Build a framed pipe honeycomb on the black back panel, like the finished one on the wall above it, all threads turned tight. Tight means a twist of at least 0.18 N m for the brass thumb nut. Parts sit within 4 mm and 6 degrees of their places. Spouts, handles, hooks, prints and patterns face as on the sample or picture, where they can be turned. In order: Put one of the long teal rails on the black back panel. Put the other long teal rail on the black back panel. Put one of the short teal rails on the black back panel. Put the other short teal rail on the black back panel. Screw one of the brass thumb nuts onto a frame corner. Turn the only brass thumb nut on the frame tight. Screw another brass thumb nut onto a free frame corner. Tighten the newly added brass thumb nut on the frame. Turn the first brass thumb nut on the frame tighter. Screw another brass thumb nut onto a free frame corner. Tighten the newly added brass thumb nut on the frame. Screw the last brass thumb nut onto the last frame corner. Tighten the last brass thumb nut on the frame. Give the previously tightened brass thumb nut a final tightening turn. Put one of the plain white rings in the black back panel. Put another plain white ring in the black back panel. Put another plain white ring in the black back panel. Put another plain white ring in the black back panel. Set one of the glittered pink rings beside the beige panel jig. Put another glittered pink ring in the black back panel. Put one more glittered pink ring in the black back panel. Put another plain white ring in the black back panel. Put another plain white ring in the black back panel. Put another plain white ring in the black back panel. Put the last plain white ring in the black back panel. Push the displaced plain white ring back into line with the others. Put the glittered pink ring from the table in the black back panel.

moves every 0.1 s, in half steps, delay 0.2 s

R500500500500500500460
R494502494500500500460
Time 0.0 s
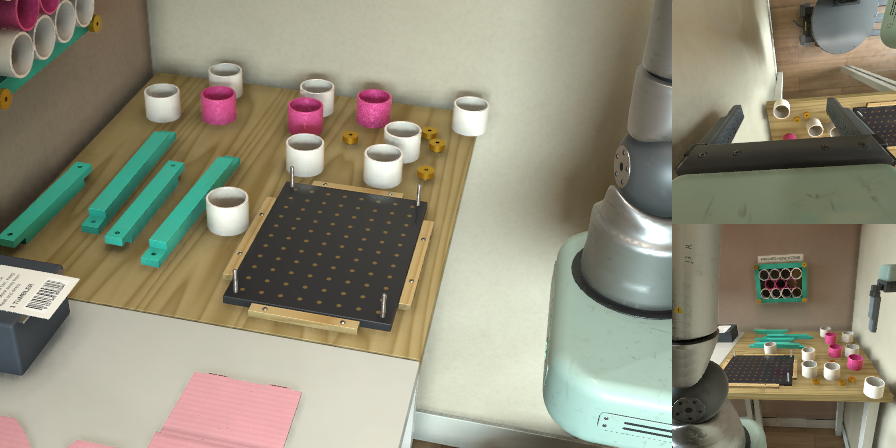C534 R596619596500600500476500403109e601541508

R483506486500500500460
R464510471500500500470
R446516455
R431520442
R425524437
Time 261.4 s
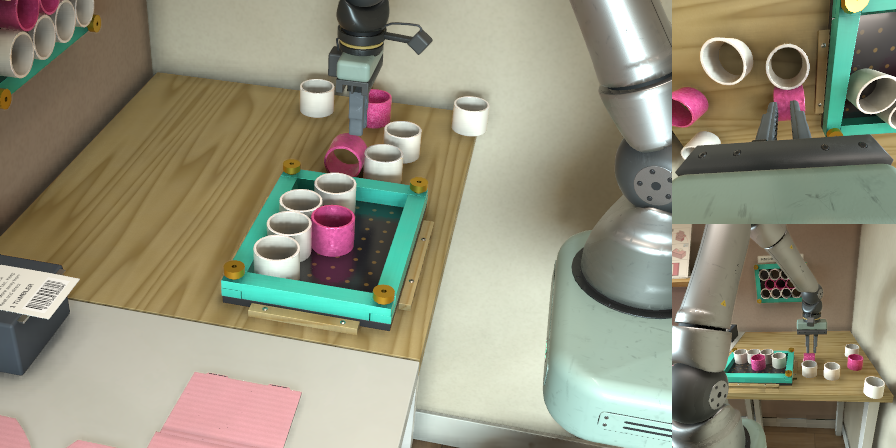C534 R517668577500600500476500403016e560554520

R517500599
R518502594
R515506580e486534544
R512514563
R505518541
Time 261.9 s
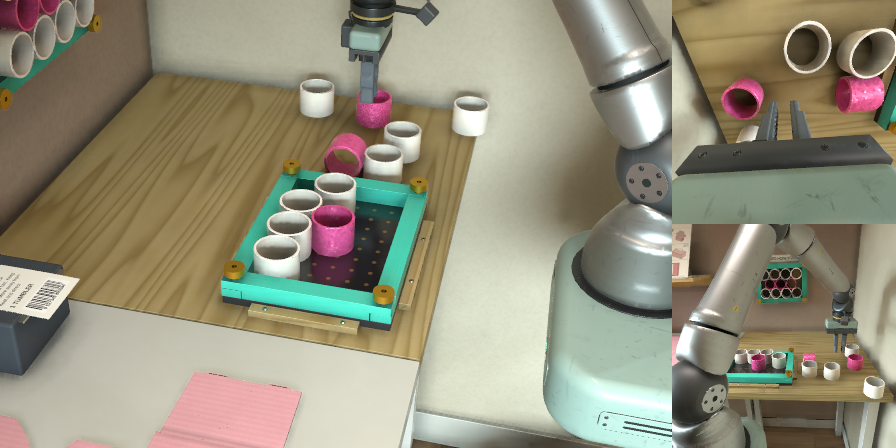C534 R522669604500600500476500403016e557563534

R505518521
R500514508
hold
hold
hold
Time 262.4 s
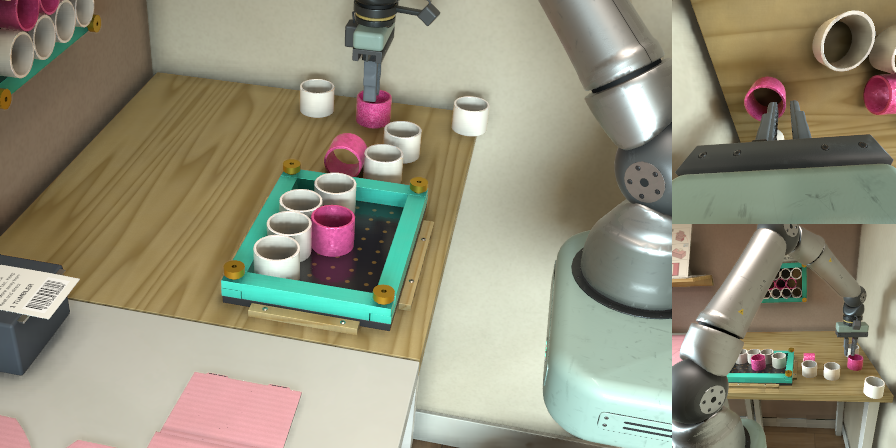C534 R522673608500600500476500403016e555567539

hold
R500508497
R500518497
R499524499
R500524500
R500520500
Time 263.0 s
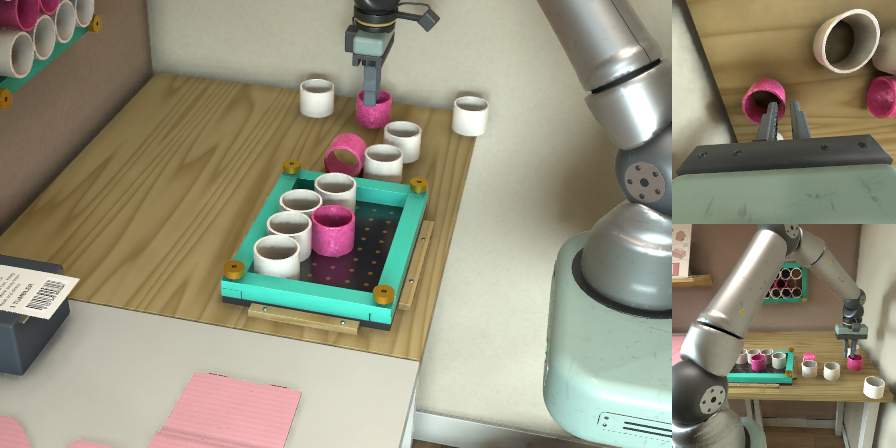C534 R522676608500600500476500403016e555568539

R500514500
R500506500
hold
R500500500500500500484
hold
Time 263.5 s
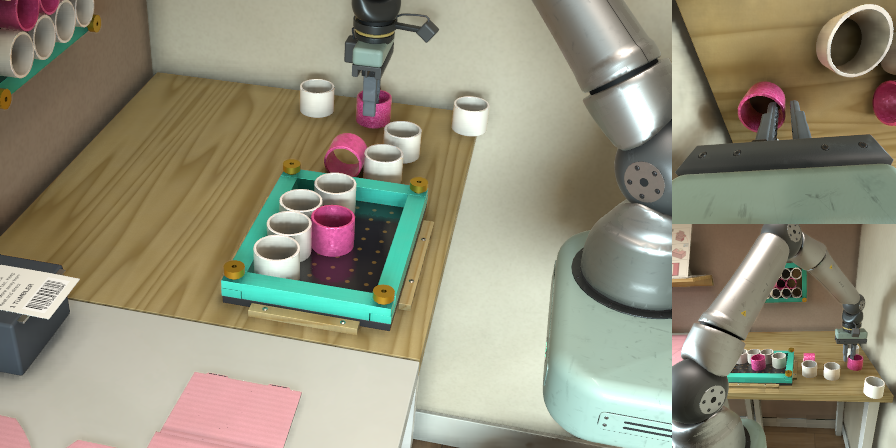C534 R522679608500600500476500403016e554569540

hold
hold
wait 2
R500486500
R500468500
R500444500
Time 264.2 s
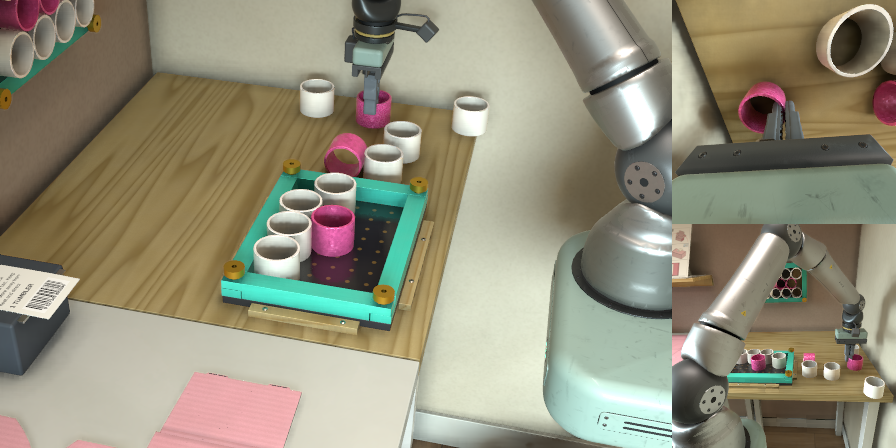C534 R522679608500600500476500403004e554569540

R499428499
R497430483
R493448463
R488472434
R485490411
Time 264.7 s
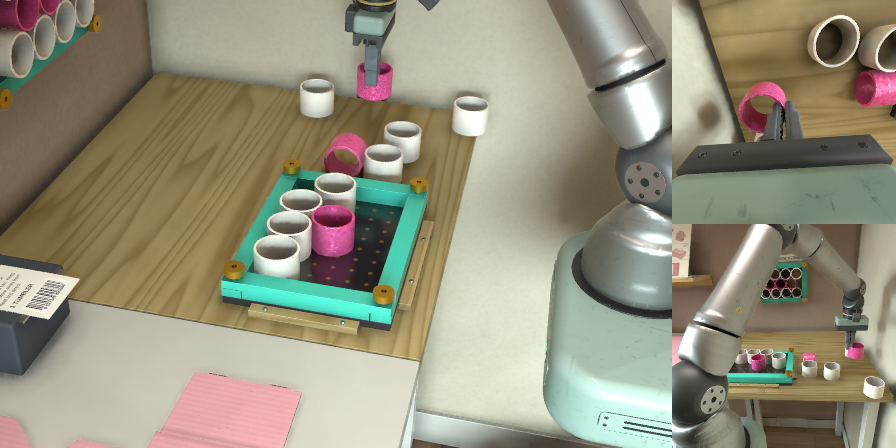C534 R522663605500600500476500403004e558561533

R482498400
R480500399
R482500397
R483500396499500499500
R482500397
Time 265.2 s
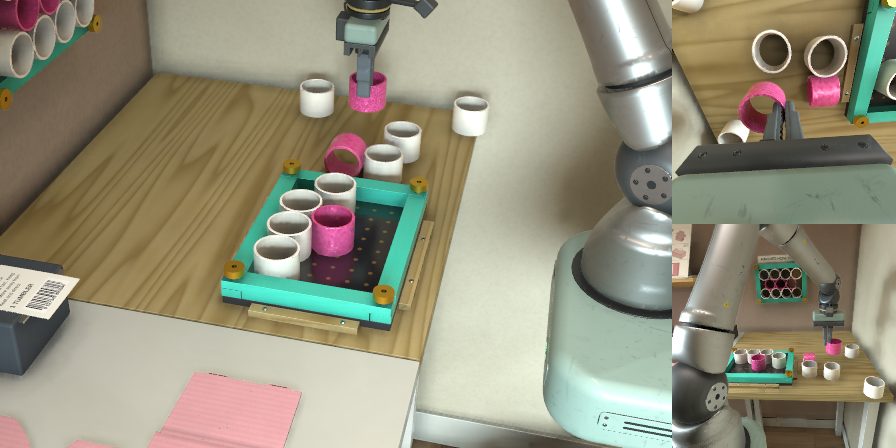C534 R517661580500600500476500403004e563552517

R480500396
R480498396
R480498396
R482500397
R482500397
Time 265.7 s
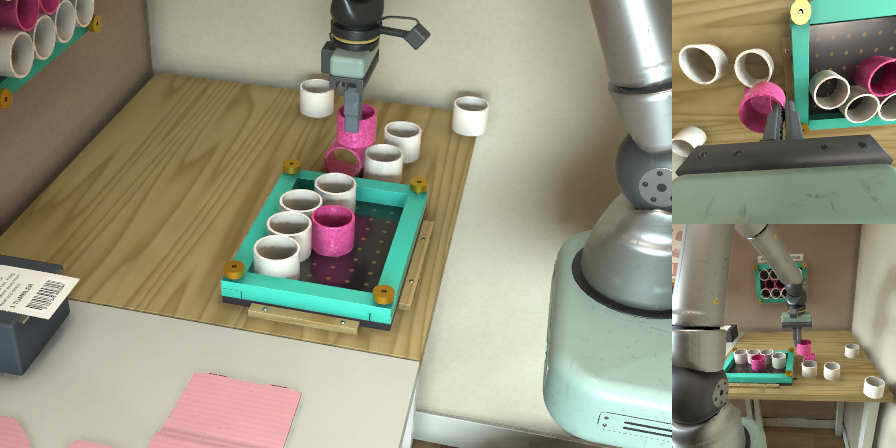C534 R511661549500600500476500403004e568547505

R480500396500500500500
R482500397
R482500397
R480500399
R482500400
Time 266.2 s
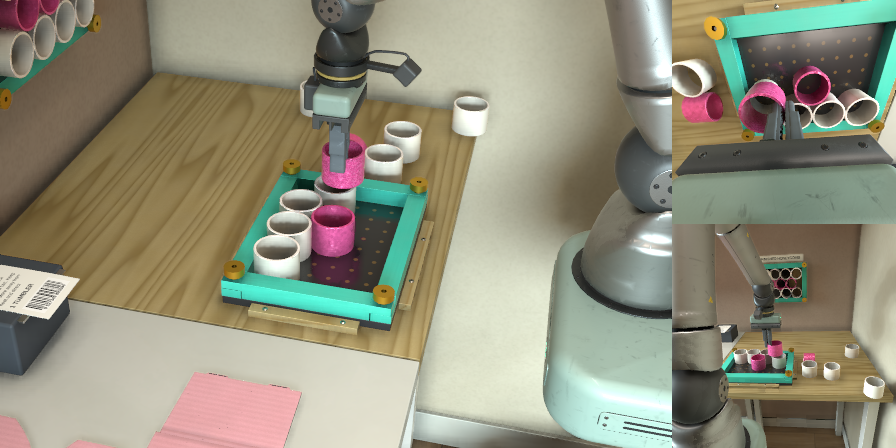C534 R506661521500600500476500403004e572544496

R483500407
R485504423
R489508439
R493510463
R498512482
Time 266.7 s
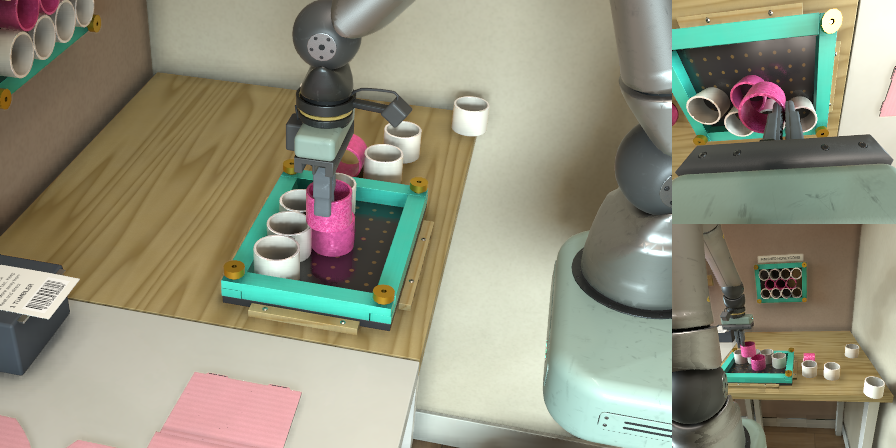C534 R502661499500600500476500403004e571545490

R498508493
hold
hold
hold
R500506503
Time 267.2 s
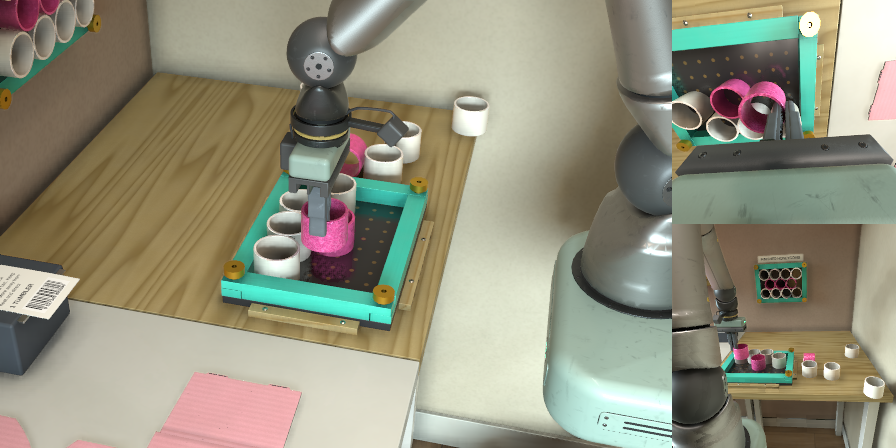C534 R502663495500600500476500403004e570545489

R500514503
R499522501
R500528500
R499532501
R499532504
R499530504
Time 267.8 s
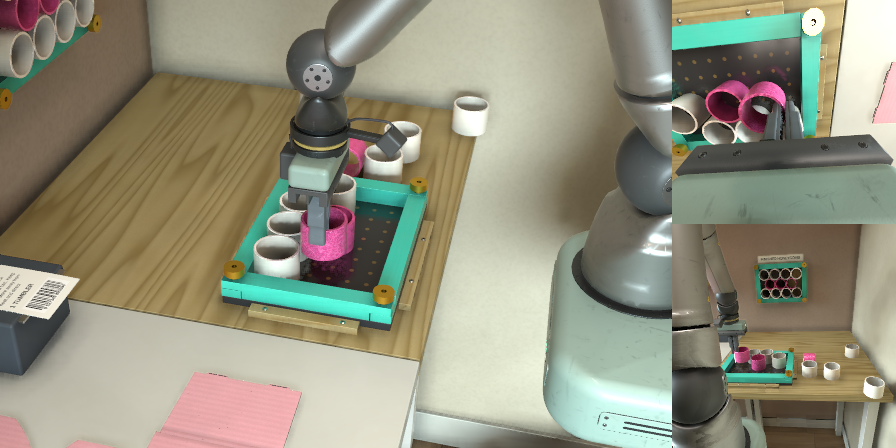C534 R502669495500600500476500403004e565547489

R497528503
R499520501
R499512501
R500506500
R500502500
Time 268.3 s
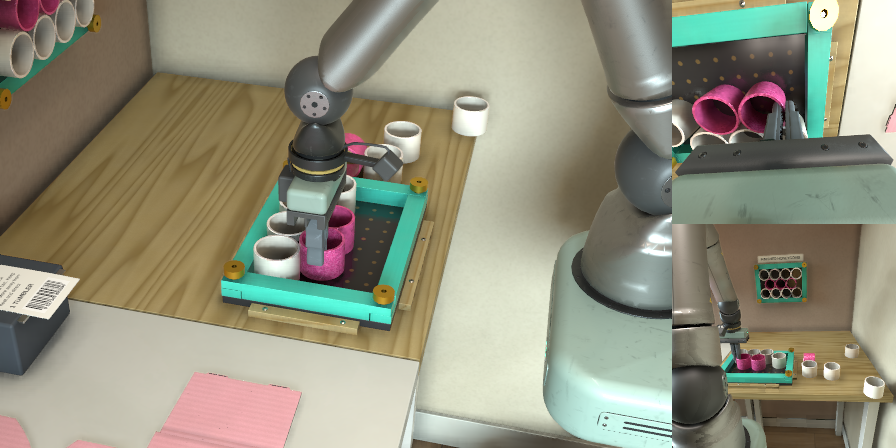C534 R501676496500600500476500403004e560549490

hold
hold
R500500500500500500512
hold
hold
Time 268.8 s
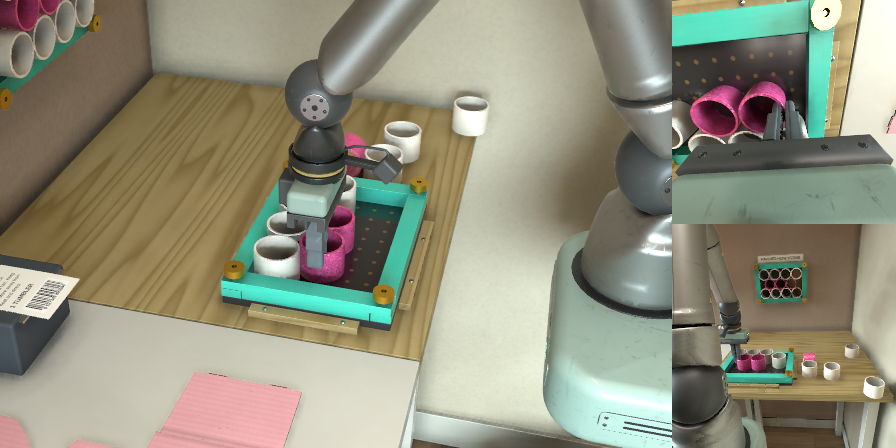C534 R501676496500600500476500403016e560549490

hold
R500498500
R500484500
R500470503
R501466523
R498468545
R498480575
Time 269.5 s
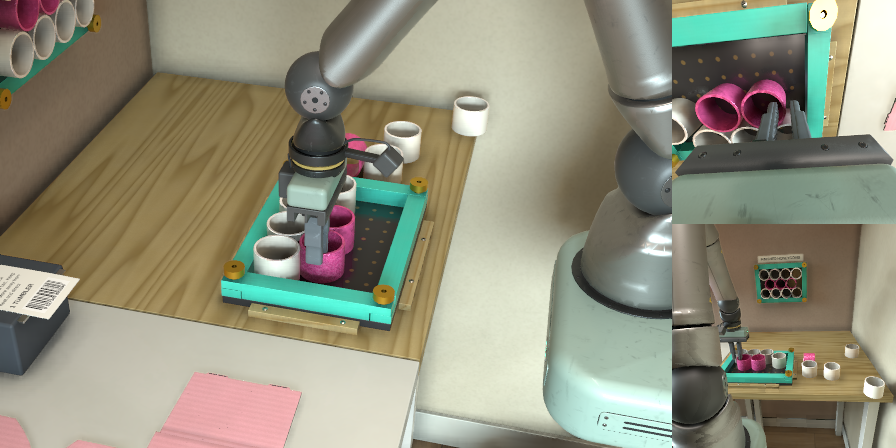C534 R501671498500600500476500403016e564547490

R498494598
R497502610e482510527
R496500609e480512530
R497500608
R497500610
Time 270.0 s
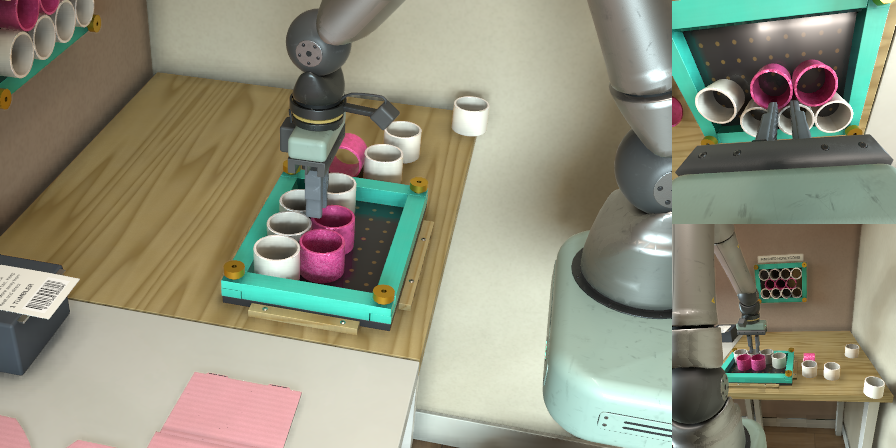C534 R501668521500600500476500403016e562549498

R497500610
R497500610
R499500609
R499500609
R496500609
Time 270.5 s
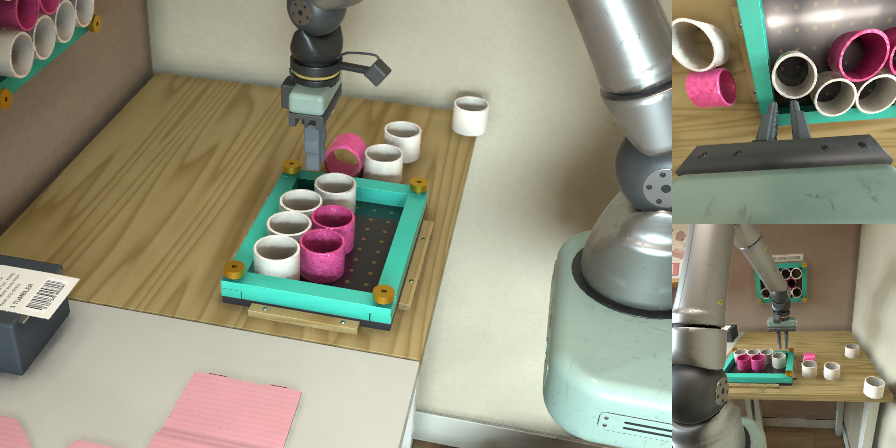C534 R500668554500600500476500403016e556554511

R496502609
R499500609
R497500610
R496500609
R497502608
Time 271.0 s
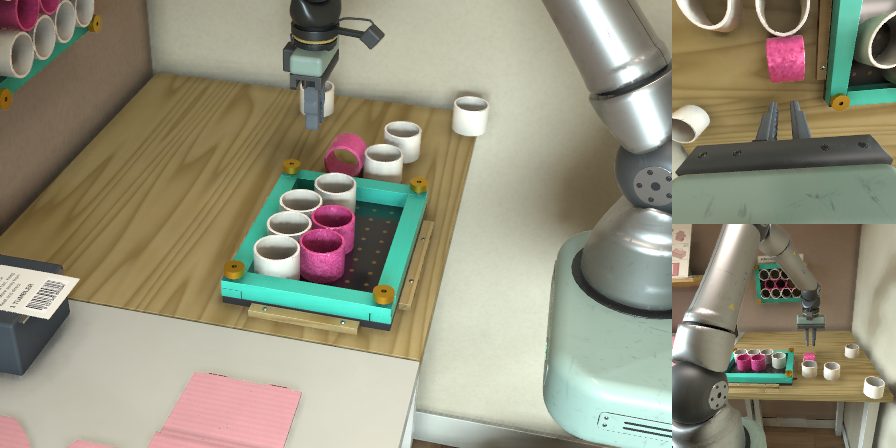C534 R499668584500600500476500403016e550563526

R499500606
R498502600
R498510584
R497516564
R498518537
